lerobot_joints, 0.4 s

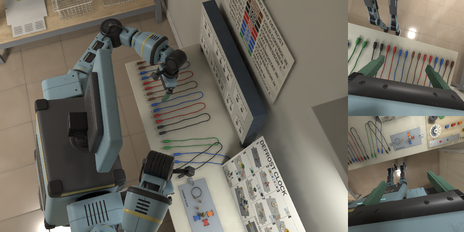R joints 12 136 54 114 -32 98 -125, 287 -227 465, 0 0 -100, 0 -100 0, 110. L joints 108 54 -88 104 107 -104 -126, 406 284 159, -38 -1 -92, -3 100 0, 110. Torso joints 457. Base. Camera 257 -527 1623, 10 41 -91, 96 -29 -2
{"right_j1.pos": 11.6, "right_j2.pos": 136.0, "right_j3.pos": 54.1, "right_j4.pos": 113.9, "right_j5.pos": -32.0, "right_j6.pos": 97.9, "right_j7.pos": -124.6, "right_grip.pos": 100, "left_j1.pos": 108.4, "left_j2.pos": 53.9, "left_j3.pos": -88.1, "left_j4.pos": 104.1, "left_j5.pos": 107.3, "left_j6.pos": -104.3, "left_j7.pos": -125.7, "left_grip.pos": 100, "t1.pos": 456.8, "forward.pos": 0.0, "left.pos": 0.0, "turn_left.pos": 0.0}

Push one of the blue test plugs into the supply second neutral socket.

{"right_j1.pos": 11.4, "right_j2.pos": 136.0, "right_j3.pos": 54.0, "right_j4.pos": 114.1, "right_j5.pos": -32.2, "right_j6.pos": 97.7, "right_j7.pos": -124.7, "right_grip.pos": 100, "left_j1.pos": 107.1, "left_j2.pos": 55.0, "left_j3.pos": -89.1, "left_j4.pos": 104.0, "left_j5.pos": 108.6, "left_j6.pos": -105.8, "left_j7.pos": -127.5, "left_grip.pos": 100, "t1.pos": 458.2, "forward.pos": 0.0, "left.pos": 0.0, "turn_left.pos": 0.0}
